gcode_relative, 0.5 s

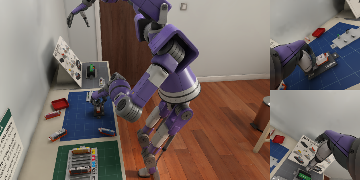R 478 -369 428, 0 0 -100, 100 0 0, 96, tips 15 -12 123, 21 106 124, 4 106 125, -13 107 122. L 388 -14 34, 10 -1 -100, -100 0 -10, 0, tips 17 -40 104, 20 -50 106, 7 -44 66, -10 -41 58. Base. Camera 360 1001 773, -16 -84 -52, -98 17 4

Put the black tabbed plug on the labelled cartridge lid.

T2 G91 G1 X6.3 Y-17.4 Z26.4 A0.0 B0.0 C0.0 S4.4
T2 M100 (thumb) -2.0 15.8 6.3
T2 M100 (index) -2.9 -17.0 6.4
T2 M100 (middle) -0.9 0.0 5.9
T2 M100 (ring) 0.0 0.0 6.8
